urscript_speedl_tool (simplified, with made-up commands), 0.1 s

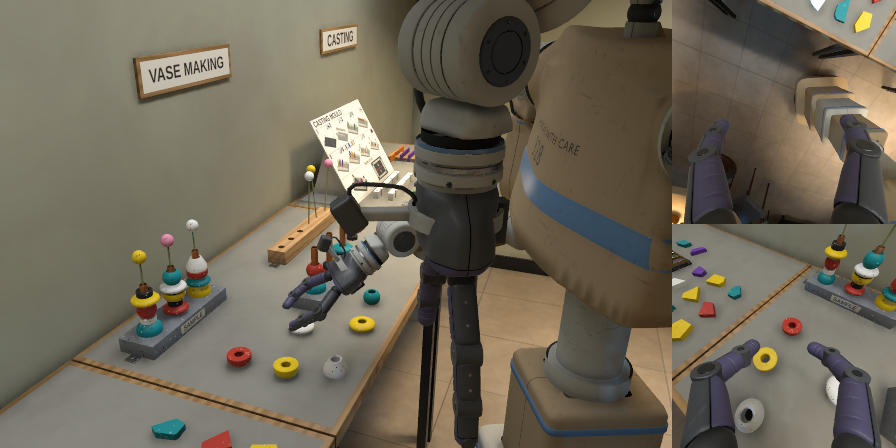R -81 536 898, -80 57 -18, -22 0 98, 56, tips 0 -37 146, 0 36 147. L 82 270 378, 0 100 0, -3 0 100, 126, tips 0 75 146, 0 -74 147. Base. Camera 640, 0 38 93, 100 1 0

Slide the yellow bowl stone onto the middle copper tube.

right: speedl(in_tool([-0.078, -0.077, 0.106, 0.09, -0.01, -0.08]), a=5)
right: rq_move(141)
right: set_thumb([0.000, 0.000, 0.000])
right: set_index([0.000, 0.000, 0.000])
left: speedl(in_tool([0.000, 0.000, 0.000, 0.00, 0.00, 0.00]), a=5)
left: rq_move(0)
left: set_thumb([0.000, 0.000, 0.000])
left: set_index([0.000, 0.000, 0.000])
set_base([0.000, 0.000, 0.00])
